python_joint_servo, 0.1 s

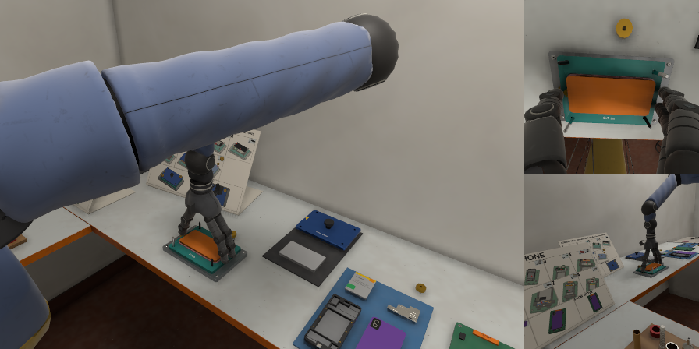R joints 102 33 -125 120 -62 -5 -85, 616 -157 42, 0 -1 -100, -21 -98 1, 152, tips 0 -94 176, 15 90 178, -15 89 178. Torso joints 731. Base. Camera -61 -608 695, 82 34 -47, 40 -91 4
arm.servo_j([1.774, 0.576, -2.176, 2.093, -1.074, -0.092, -1.489])
arm.gripper.move(0.152)
arm.move_thumb(0.000, -0.094, 0.176)
arm.move_index(0.015, 0.090, 0.178)
arm.move_middle(-0.015, 0.089, 0.178)
torso.move(0.731)
base.move(0.000, 0.000, 0.000)

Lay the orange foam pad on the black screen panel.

arm.servo_j([1.782, 0.577, -2.173, 2.097, -1.080, -0.085, -1.485])
arm.move_index(0.015, 0.089, 0.178)
